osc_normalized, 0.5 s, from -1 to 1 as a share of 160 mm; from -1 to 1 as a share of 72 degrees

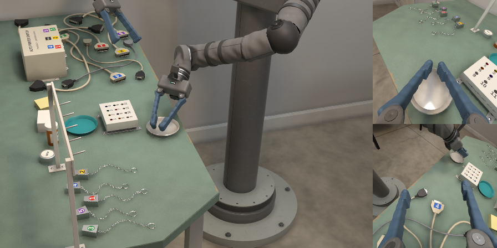R 453 -241 147, 14 77 -62, 92 13 38, 124. L 663 82 40, 82 21 -52, 25 -97 0, 12. Camera 1866 1102 1128, -66 -50 -57, -62 79 3

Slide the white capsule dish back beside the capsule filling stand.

[0.000, 0.000, 0.000, 0.000, 0.000, 0.000, -1.00, -0.006, 0.000, -0.043, 0.000, 0.000, 0.000, 0.80]
